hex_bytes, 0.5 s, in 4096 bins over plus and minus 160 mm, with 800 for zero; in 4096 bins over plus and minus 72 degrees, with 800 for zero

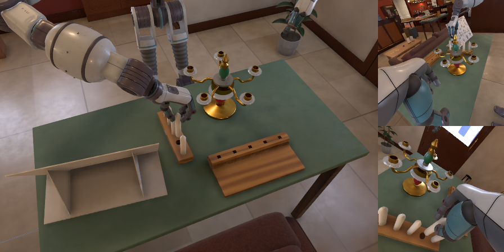R -42 757 635, 1 100 -1, 97 0 24, 10, tips 22 41 153, 34 69 154, 9 74 154. L 415 679 1071, -32 94 12, 35 0 94, 40, tips 22 -16 146, 22 -99 147, 8 -54 93. Base. Camera 941, 0 79 62, 100 0 0

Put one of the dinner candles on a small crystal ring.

83A87429C7F7800801FFF8018437EA7F47E07FA8057E37F6800800800800800800A96800800800800800800800800800800800800
